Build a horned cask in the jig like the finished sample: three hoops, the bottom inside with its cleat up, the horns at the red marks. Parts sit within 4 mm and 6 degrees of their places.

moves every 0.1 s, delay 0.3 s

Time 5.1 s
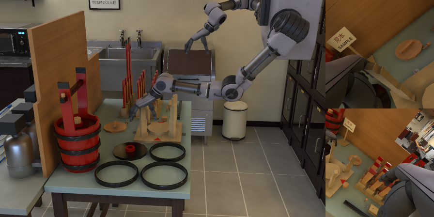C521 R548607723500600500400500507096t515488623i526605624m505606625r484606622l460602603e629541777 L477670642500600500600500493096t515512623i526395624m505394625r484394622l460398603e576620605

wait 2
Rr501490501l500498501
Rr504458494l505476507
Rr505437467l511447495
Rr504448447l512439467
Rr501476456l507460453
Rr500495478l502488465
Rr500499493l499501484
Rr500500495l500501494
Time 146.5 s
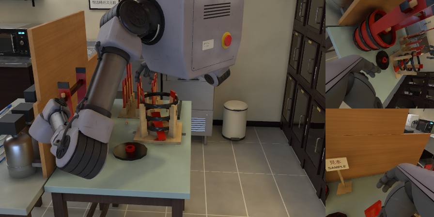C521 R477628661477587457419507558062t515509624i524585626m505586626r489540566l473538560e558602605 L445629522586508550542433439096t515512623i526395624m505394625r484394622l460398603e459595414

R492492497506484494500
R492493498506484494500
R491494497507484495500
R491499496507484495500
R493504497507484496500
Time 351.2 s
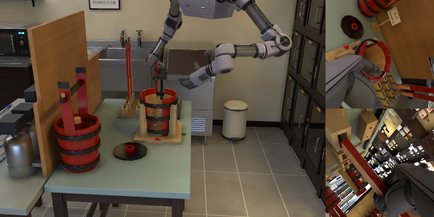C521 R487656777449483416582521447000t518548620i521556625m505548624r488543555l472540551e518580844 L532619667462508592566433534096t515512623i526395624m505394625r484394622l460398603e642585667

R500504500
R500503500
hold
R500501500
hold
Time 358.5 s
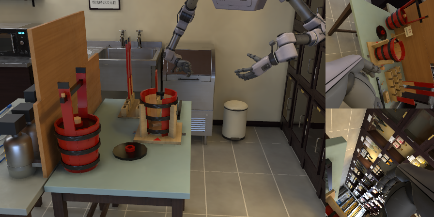C521 R531657802474500403593526475058t515510625i524583626m505583625r489540566l473538559e539569846 L602611678437508577554433551096t515512623i526395624m505394625r484394622l460398603e707576709

hold
R501493495496496507500
R501486490491493514500
R501485487488491519500
R503485486486489521500
R503486486485489522500
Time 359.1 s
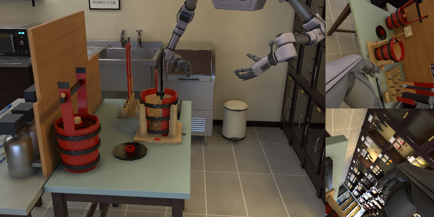C521 R531656801477497403593530477058t515510625i524583626m505583625r489540566l473538559e538569846 L602611678437508577554433551096t515512623i526395624m505394625r484394622l460398603e707576708

R502487488484489522500
R502488489484489522500
R503489490484489521500
R503490492483489521500
R503490492483489521500
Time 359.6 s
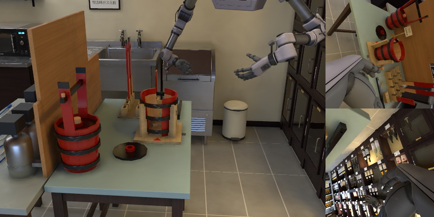C521 R534647794503466406579558482058t515510625i524583626m505583625r489540566l473538559e536568846 L602611678437508577554433551096t515512623i526395624m505394625r484394622l460398603e707576708

R502490492482489521500
R503491494482490520500
R503492495482490520500
R502493497482489519500
R500494498481489519500
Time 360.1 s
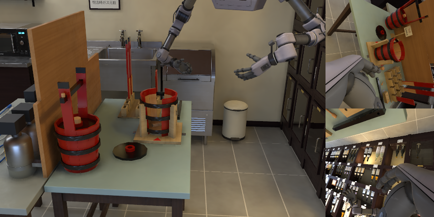C521 R537640790540446426556578473058t515510625i524583626m505583625r489540566l473538559e532570844 L602611678437508577554433551096t515512623i526395624m505394625r484394622l460398603e707576708

R500495498481490519500
R501496498480489519500
R500496499480488518500
R498497500480489517500
R497498501480489517500
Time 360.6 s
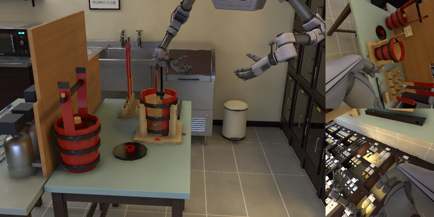C521 R539636789572445457533581452058t515510625i524583626m505583625r489540566l473538559e529570842 L602611678437508577554433551096t515512623i526395624m505394625r484394622l460398603e707576708

R497499501479488517500
R496499502479487516500
R494500502479487516500
R493501502479487515500
R492501502479487515500
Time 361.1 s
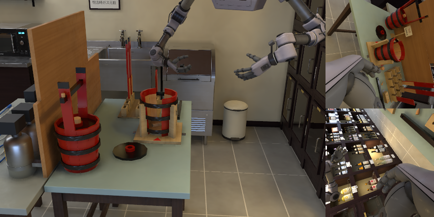C521 R539636791593464495522566428058t515510625i524583626m505583625r489540566l473538559e525571839 L602611678437508577554433551096t515512623i526395624m505394625r484394622l460398603e707576708

R491501501479486514500
R489502501479486514500
R488503501479485514500
R486502501479485513500
R485502500479484512500
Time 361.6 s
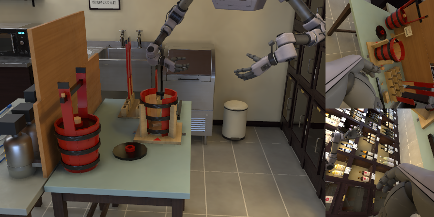C521 R535637793596496528527540412058t515510625i524583626m505583625r489540566l473538559e520571837 L602611678437508577554433551096t515512623i526395624m505394625r484394622l460398603e707576708

R484503499480484512500
R483503499479483512500
R482502499480483512500
R480502497480483512500
R478501496481482511500
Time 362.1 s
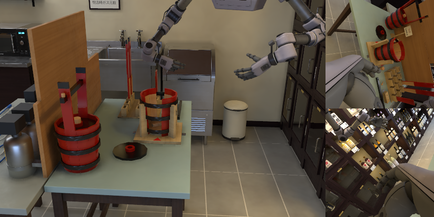C521 R527641794581534548547512413058t515510625i524583626m505583625r489540566l473538559e516570835 L602611678437508577554433551096t515512623i526395624m505394625r484394622l460398603e707576708

R477500495481481510500
R477500494481480510500
R476499493482480510500
R475497492483480510500
R474497491483479510500
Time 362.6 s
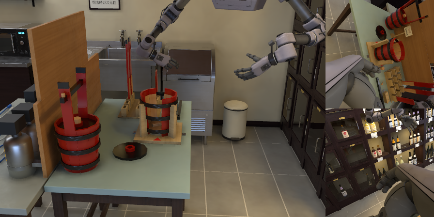C521 R514643792552568551574494432058t515510625i524583626m505583625r489540566l473538559e511568833 L602611678437508577554433551096t515512623i526395624m505394625r484394622l460398603e707576708

R473496489483478510500
R474495488484478510500
R478496490488481508500
R483497492491486506500
R490499495495492504500
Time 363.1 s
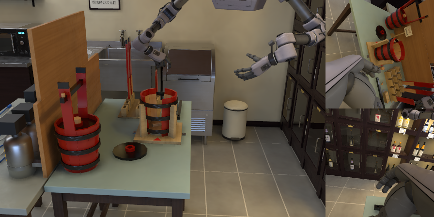C521 R499642787519591538595493470058t515510625i524583626m505583625r489540566l473538559e507566831 L602611678437508577554433551096t515512623i526395624m505394625r484394622l460398603e707576708

hold
hold
hold
hold
hold
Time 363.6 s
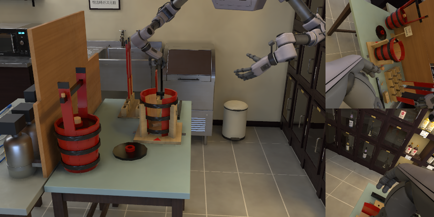C521 R490641783502596526600500492058t515510625i524583626m505583625r489540566l473538559e505566830 L602611678437508577554433551096t515512623i526395624m505394625r484394622l460398603e707576708

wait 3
R498509501500500499500t500504500i500497500m500496500
R496517501501500498500t500506500i500495500m500495500
R498519500m500495500
R499516500t500504500i500495500m500495500
R500510500t500504500i499495500m500495500
Rt500504500i499494500m500495500
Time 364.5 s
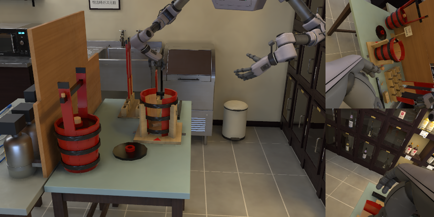C521 R490645783504596527600498492053t515513625i524580626m505581625r489540566l473538559e508571827 L602611678437508577554433551096t515512623i526395624m505394625r484394622l460398603e707577708

Rt500504500i499494500m500495500
R500500500500500500500t500504500i499494500m500495500
Rt500505500i499494500m500495500
R500500500t500505500i499494500m500495500
Rt500505500i499494500m500495500
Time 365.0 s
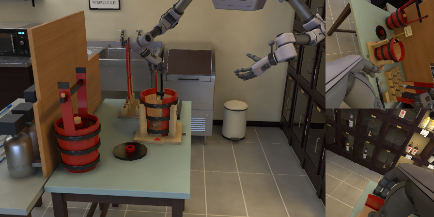C521 R489649783504596527600498492039t515519625i523572626m505573625r489540566l473538559e511575824 L602611678437508577554433551096t515512623i526395624m505394625r484394622l460398603e707576708

Rt500505500i499494500m500495500
Rt500505500i499494500m500495500
Rt500506500i499493500m500495500
Rt500506500i499493500m500495500
Rt500506500i499493500m500494500
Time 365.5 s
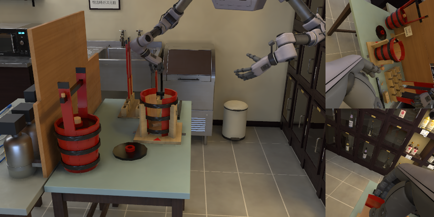C521 R489649783504596527600498492023t515526625i522563626m505565625r489540566l473538559e511575824 L602611678437508577554433551096t515512623i526395624m505394625r484394622l460398603e707576708

Rt500506500i499494500m500494500
Rt500501500i500497499m500494500
R499500500m500494500
Rt500508498i499493498m500498499
Rt502525491i499486495m500493495r500500498l500500499
